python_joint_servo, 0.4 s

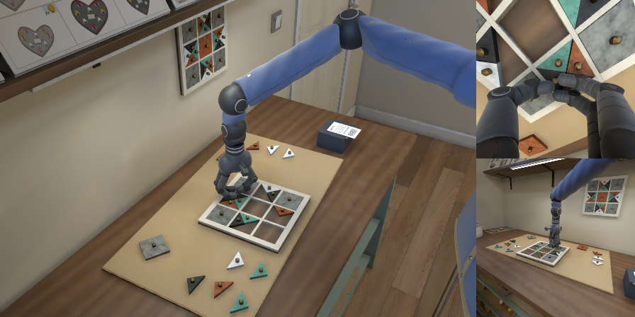R joints 93 44 -112 93 -71 1 101, 794 -329 33, -1 -1 -100, 78 62 -1, 0, tips 0 -13 159, 15 13 161, -15 5 158. Torso joints 777. Base. Camera 444 764 1004, 24 -77 -58, -96 -29 -1
arm.servo_j([1.619, 0.764, -1.949, 1.628, -1.237, 0.011, 1.757])
arm.gripper.move(0.000)
arm.move_thumb(0.000, -0.013, 0.159)
arm.move_index(0.015, 0.013, 0.161)
arm.move_middle(-0.015, 0.005, 0.158)
torso.move(0.777)
base.move(0.000, 0.000, 0.000)

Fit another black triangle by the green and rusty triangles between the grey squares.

arm.servo_j([1.624, 0.767, -1.946, 1.632, -1.244, 0.013, 1.758])
arm.gripper.move(0.002)
arm.move_thumb(0.000, -0.015, 0.159)
arm.move_index(0.015, 0.014, 0.161)
arm.move_middle(-0.015, 0.006, 0.159)
